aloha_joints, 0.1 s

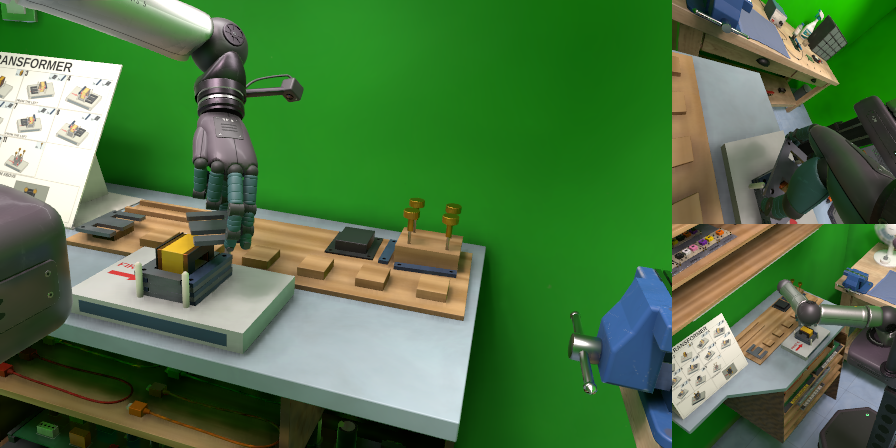R joints -45 78 -70 85 42 88 108, 485 -10 110, -7 9 -99, -75 -66 -1, 91, tips 18 1 124, 21 109 123, 3 106 125, -10 40 66, -21 39 60. Torso joints 823. Base. Camera -103 -341 361, 89 29 -34, 33 -94 6
[-0.794, 1.361, -1.218, 1.481, 0.729, 1.537, 1.882, 0.95, 0.018, 0.001, 0.124, 0.021, 0.109, 0.123, 0.003, 0.106, 0.125, -0.010, 0.040, 0.066, -0.021, 0.039, 0.060, 0.823, 0.000, 0.000, 0.000]

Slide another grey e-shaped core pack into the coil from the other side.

[-0.646, 1.358, -1.210, 1.474, 0.812, 1.666, 2.086, 0.80, 0.017, 0.023, 0.123, 0.021, 0.098, 0.127, 0.004, 0.093, 0.126, -0.010, 0.040, 0.065, -0.021, 0.039, 0.060, 0.823, 0.000, 0.000, 0.000]
